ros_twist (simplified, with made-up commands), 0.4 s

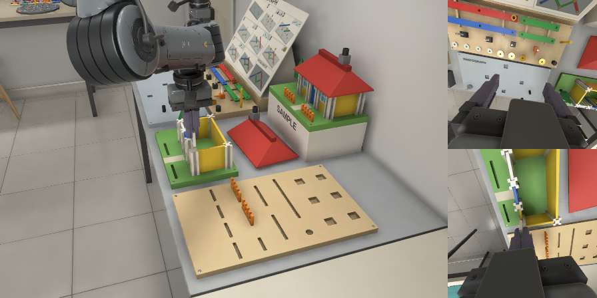R 165 -145 127, 0 0 -100, 100 0 0, 5. L 300 281 196, 0 0 -100, 0 -100 0, 94. Base. Camera 2 -941 611, 24 80 -55, 95 -30 -1

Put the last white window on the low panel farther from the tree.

right_twist: {linear: {x: -0.003, y: 0.041, z: -0.027}, angular: {x: 0.00, y: 0.00, z: 0.00}}
right_gripper: {position: 0.000}
left_twist: {linear: {x: 0.000, y: 0.000, z: 0.000}, angular: {x: 0.00, y: 0.00, z: 0.00}}
left_gripper: {position: 0.094}
cmd_vel: {linear: {x: 0.000, y: 0.000}, angular: {z: 0.000}}
